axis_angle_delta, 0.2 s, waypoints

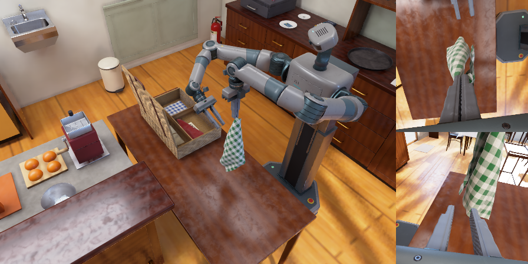R 533 -198 276, -10 88 -47, 99 11 0, 30. L 557 -63 461, 0 7 -100, -100 -3 0, 1. Base. Camera 1287 687 1403, -39 -58 -71, -82 58 -1

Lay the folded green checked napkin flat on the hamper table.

right position: -0.2 0.6 0.0; rotation: 0.99 0.11 0.00 0.3
left position: 0.0 0.0 0.0; rotation: 0.02 -0.07 -1.00 0.1; gripper: 0.0
